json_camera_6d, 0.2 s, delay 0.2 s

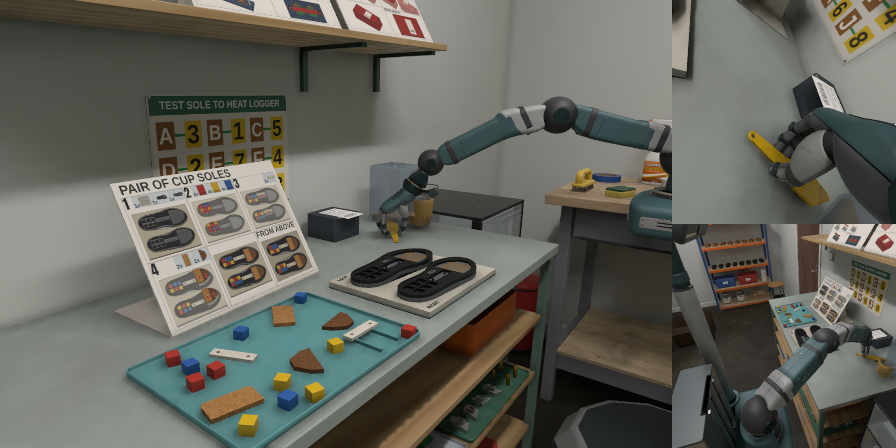R 176 26 1504, 7 92 39, -100 8 0, 16, tips 15 31 124, 24 62 125, 6 62 125. Base. Camera 422, 0 -97 -25
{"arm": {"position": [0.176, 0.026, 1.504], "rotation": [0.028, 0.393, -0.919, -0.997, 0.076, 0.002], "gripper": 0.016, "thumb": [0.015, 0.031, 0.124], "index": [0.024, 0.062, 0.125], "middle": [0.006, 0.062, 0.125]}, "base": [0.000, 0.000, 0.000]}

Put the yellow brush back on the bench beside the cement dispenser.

{"arm": {"position": [0.183, 0.028, 1.501], "rotation": [0.041, 0.394, -0.918, -0.996, 0.091, -0.006], "gripper": 0.020, "thumb": [0.015, 0.028, 0.124], "index": [0.024, 0.065, 0.125], "middle": [0.005, 0.066, 0.125]}, "base": [0.000, 0.000, 0.000]}
